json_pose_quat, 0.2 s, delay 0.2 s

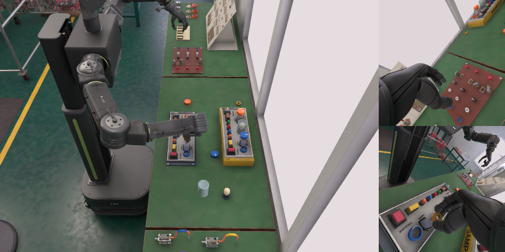R 442 -317 82, 0 0 -100, -29 96 0, 17, tips 12 21 105, 20 51 106, 5 50 105, -9 36 47, -18 35 43. L 393 359 191, 0 0 -100, -97 26 0, 36, tips 13 -15 105, 20 -64 106, 6 -64 105, -9 -34 55, -18 -33 50. Base. Camera 451 -1184 1090, 0 68 -74, 100 1 1
{"right": {"position": [0.442, -0.317, 0.082], "rotation": [0.002, 0.145, -0.989, 0.000], "gripper": 0.017, "thumb": [0.012, 0.021, 0.105], "index": [0.020, 0.051, 0.106], "middle": [0.005, 0.050, 0.105], "ring": [-0.009, 0.036, 0.047], "little": [-0.018, 0.035, 0.043]}, "left": {"position": [0.393, 0.359, 0.191], "rotation": [0.000, 0.609, -0.793, 0.000], "gripper": 0.036, "thumb": [0.013, -0.015, 0.105], "index": [0.020, -0.064, 0.106], "middle": [0.006, -0.064, 0.105], "ring": [-0.009, -0.034, 0.055], "little": [-0.018, -0.033, 0.050]}, "base": [0.000, 0.000, 0.000]}

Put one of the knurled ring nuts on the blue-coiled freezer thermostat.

{"right": {"position": [0.440, -0.315, 0.080], "gripper": 0.003, "thumb": [0.013, 0.033, 0.101], "index": [0.019, 0.045, 0.104], "middle": [0.005, 0.043, 0.103]}, "left": {"position": [0.393, 0.358, 0.191], "gripper": 0.037, "thumb": [0.012, -0.014, 0.105]}}
